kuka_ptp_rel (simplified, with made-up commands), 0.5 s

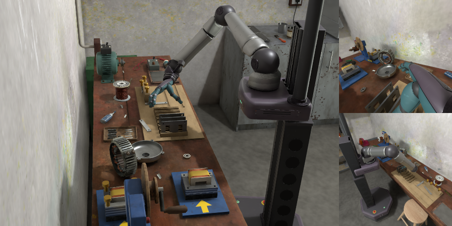R joints 62 70 36 88 28 61 -78, 469 -75 142, -32 69 -64, 83 54 16, 96, tips 13 -27 114, 21 121 114, 4 122 116, -13 122 112, -29 118 91. Torso joints 735. Base. Camera 387 1650 994, 4 -89 -46, -100 -5 2

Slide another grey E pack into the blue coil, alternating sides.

PTP_REL {A1 6.90, A2 11.48, A3 -2.51, A4 -5.33, A5 8.32, A6 7.49, A7 8.01}
